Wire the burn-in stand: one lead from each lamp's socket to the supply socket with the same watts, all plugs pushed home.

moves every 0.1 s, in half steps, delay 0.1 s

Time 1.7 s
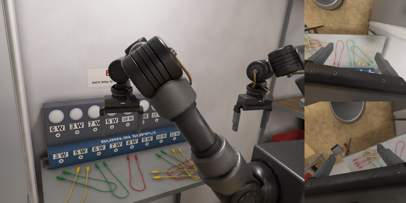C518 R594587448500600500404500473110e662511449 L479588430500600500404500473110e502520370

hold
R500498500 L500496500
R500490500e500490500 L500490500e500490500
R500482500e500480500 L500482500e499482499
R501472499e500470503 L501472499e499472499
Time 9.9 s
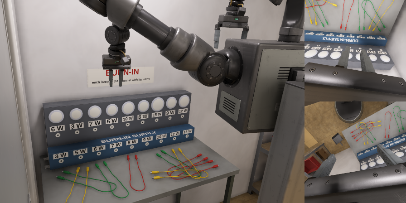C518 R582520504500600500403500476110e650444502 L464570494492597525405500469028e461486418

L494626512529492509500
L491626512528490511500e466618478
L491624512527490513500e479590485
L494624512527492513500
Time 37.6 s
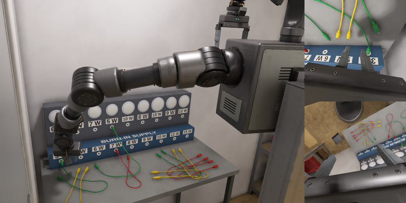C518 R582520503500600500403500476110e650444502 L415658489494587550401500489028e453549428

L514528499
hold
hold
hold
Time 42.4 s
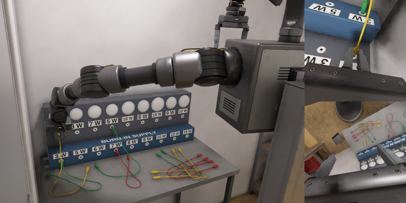C518 R582520504500600500403500476110e650444502 L391638511477587544411500454012e453549447

L488502524503500500500
L489502526
L489502523504500502500
L491502524
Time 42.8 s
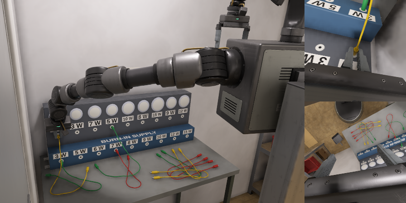C518 R583520503500600500403500476110e650444502 L390638513478587544411500454012e455551453

R496502508 L489502523505500504500
L491502522
L493502520
hold
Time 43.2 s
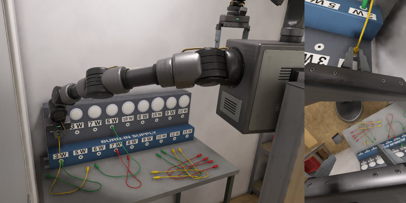C518 R583520503500600500403500476110e650444502 L389638514477586545411500454012e456552454

hold
L495504516509500506500
L495504516516500508500
R495502506 L494504519
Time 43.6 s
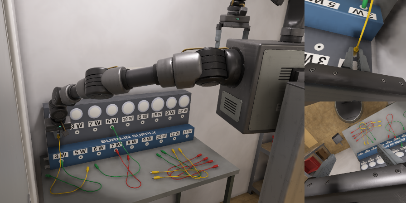C518 R583520503500600500403500476110e650444502 L389639514475584548411500454012e455552450

L493502518
hold
L494502519504500502500
hold
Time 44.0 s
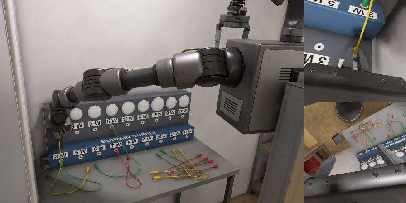C518 R583520503500600500403500476110e650444502 L389639514475583549411500454012e455552449

hold
hold
L495502516491502494500
L493498515480500490500
L493496518482500493500
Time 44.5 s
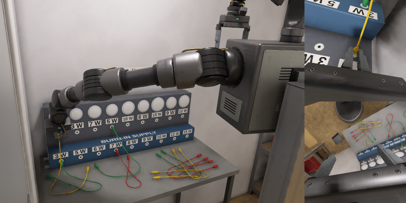C518 R583519503500600500403500476110e650444502 L389639514478586546411501455012e457553458

L493496520
L493496520
hold
hold
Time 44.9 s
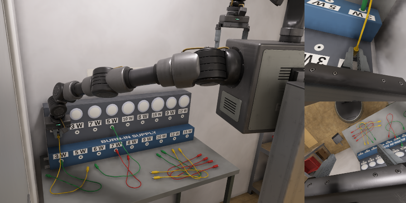C518 R583520504500600500403500476110e650444502 L389639514480590539411500455012e459553463

hold
hold
L496498508503500500500
L500500500500500500500
